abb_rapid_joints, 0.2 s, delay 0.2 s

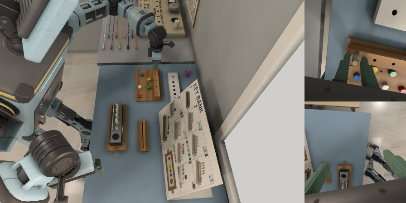R joints 139 68 -86 119 -70 108 -66, 394 -331 305, 0 -1 -100, -86 -50 0, 110. L joints 104 65 -87 100 84 -83 49, 493 385 69, 0 -1 -100, 24 -97 1, 22. Torso joints 416. Base. Camera 609 -436 920, -9 55 -83, 98 19 2
T_ROB_R: MoveAbsJ [138.7,67.7,-86.2,118.6,-70.1,107.7,-65.9], vmax, fine, tool0;
T_ROB_R: g_MoveTo 110.0;
T_ROB_L: MoveAbsJ [104.3,64.5,-87.5,100.0,84.2,-83.0,49.4], vmax, fine, tool0;
T_ROB_L: g_MoveTo 21.5;
Set_torso [416.1];
Set_base [0.0,0.0,0.0];

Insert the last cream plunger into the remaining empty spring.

T_ROB_L: g_MoveTo 0.0;
